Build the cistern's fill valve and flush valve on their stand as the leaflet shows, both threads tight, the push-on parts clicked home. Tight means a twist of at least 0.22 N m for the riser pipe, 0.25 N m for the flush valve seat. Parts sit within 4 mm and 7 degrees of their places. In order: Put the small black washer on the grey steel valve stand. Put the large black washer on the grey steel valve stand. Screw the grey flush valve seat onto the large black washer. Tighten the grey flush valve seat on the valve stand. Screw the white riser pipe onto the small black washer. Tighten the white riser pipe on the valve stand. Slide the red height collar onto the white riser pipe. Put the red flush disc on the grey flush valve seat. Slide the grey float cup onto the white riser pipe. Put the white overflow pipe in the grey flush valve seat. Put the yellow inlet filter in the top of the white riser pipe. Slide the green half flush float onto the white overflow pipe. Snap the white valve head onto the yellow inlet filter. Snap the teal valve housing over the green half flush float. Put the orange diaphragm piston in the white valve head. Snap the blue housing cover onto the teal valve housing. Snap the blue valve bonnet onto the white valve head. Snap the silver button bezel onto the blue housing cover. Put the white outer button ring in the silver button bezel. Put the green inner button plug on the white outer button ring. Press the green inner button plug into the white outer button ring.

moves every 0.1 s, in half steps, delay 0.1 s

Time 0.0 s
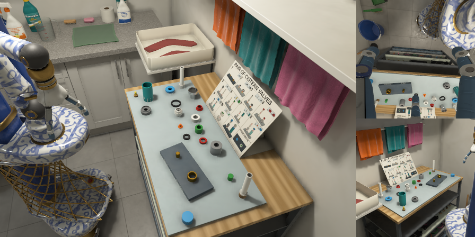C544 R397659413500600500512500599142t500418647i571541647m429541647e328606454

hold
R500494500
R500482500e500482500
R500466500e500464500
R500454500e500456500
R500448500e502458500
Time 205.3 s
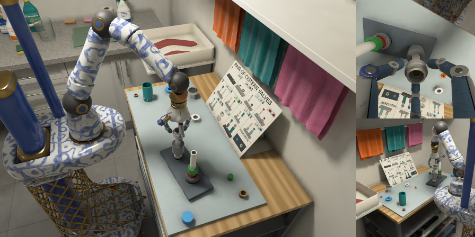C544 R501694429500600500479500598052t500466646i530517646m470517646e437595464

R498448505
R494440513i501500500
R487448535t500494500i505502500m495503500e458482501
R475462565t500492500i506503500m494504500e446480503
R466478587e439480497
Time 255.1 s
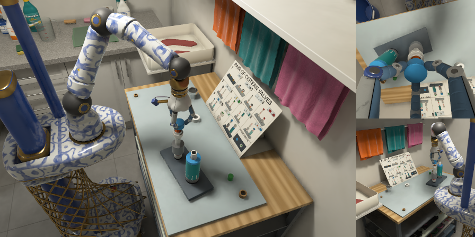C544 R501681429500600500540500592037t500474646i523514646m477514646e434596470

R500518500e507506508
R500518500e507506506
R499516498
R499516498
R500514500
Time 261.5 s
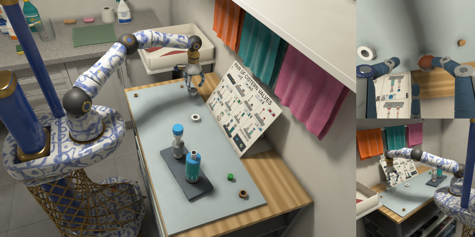C544 R521716539499600499540501592069t500458647i537521646m463521647e447643510

R508518523
R503510514
R502504506
hold
hold
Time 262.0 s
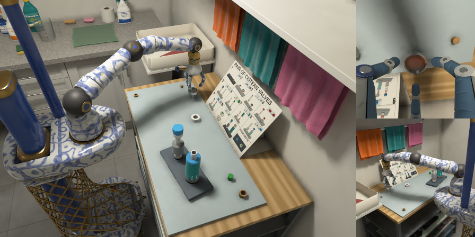C544 R522719544500600499540501592069t500458647i537521646m463521647e449647510

hold
R500500500
hold
R500508500
R499522498
R501530497
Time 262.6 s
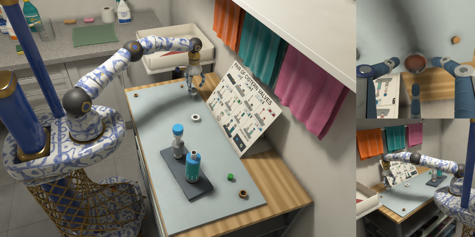C544 R522721544500600500540500592069t500458647i537521646m463521647e449648510

R502528499
R500522500
R500516500
R500510500
hold
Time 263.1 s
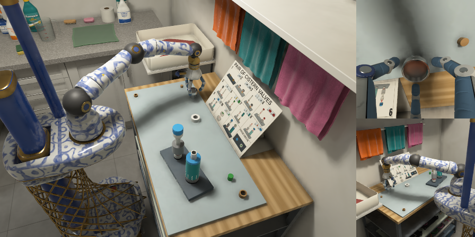C544 R522727544500600500540500592069t500458647i537521646m463521647e450650510

hold
Rt500503500i498499500m502498500
Rt500505500i496498500m504497500
Rt500505500
Rt500505500i496498500m504498500
Rt500505500i496497500m504498500
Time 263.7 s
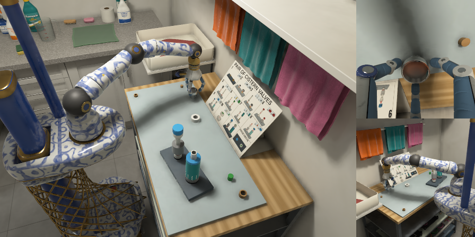C544 R522728544500600500540500592059t500463647i533519647m467519647e450650510

Rt500505500i496497500m504498500
Rt500505500i496497500m504498500
Rt500501500i499500500m501499500
Rt500508498i490494497m510494497
Rt500516494i479488492m521488492
Rt500523491i472484487m528484487
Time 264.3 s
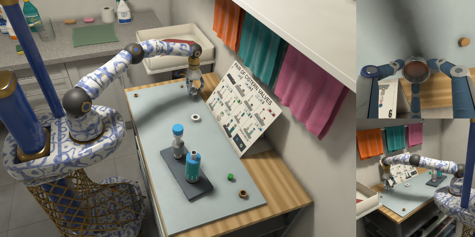C544 R522728544500600500540500592050t500468646i529517646m471516646e450650510

Rm527485487
Rt500521492
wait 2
R499488498
R499476492
R499468468
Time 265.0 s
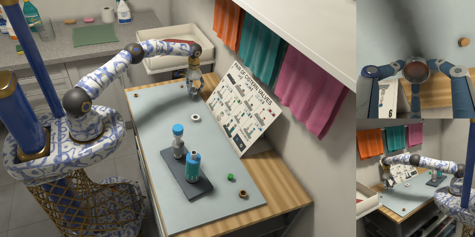C544 R522726544500600500540500592049t500469646i529517646m471516646e449648510

R499462445e480454499
R500454425e479446495
R500450413e481442488
R499450406e486440480
R501450406e491446476
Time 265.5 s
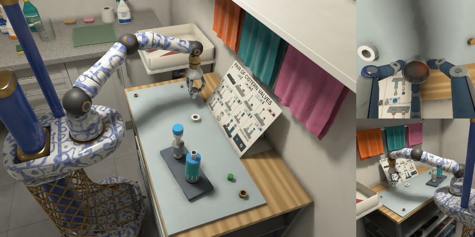C544 R522715525500600500540499592049t500469646i529517646m471516646e444633507

R501452406e495452474
R501452404e496454472
R501454404e499458468
R501454404e501462468
R499454404e502464465
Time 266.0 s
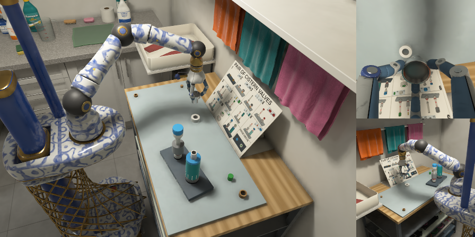C544 R522702499500600501540499592049t500469646i529517646m471516646e443620499

R499456404e504466464
R501458404e508470463
R501458404e509472460
R501458404e511476460
R501460404e513480459
